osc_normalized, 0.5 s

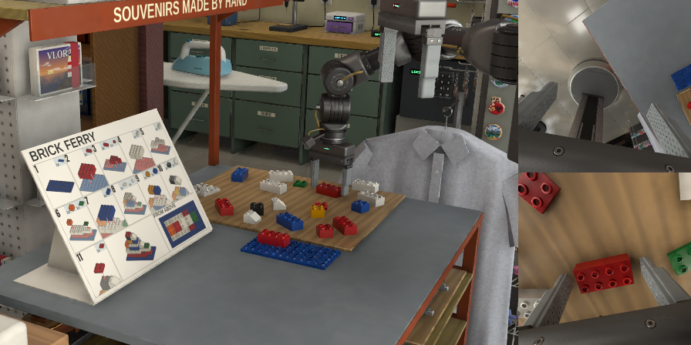R 236 -737 29, 0 0 -100, 55 -83 0, 83. L 457 5 447, 0 0 -100, 0 -100 0, 110. Base. Camera 992 965 639, -30 -91 -30, -95 30 3

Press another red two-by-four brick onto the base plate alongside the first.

[0.001, -0.002, -0.003, 0.000, 0.000, 0.000, 0.09, 0.000, 0.000, 0.000, 0.000, 0.000, 0.000, -1.00, 0.000, 0.000, 0.000]
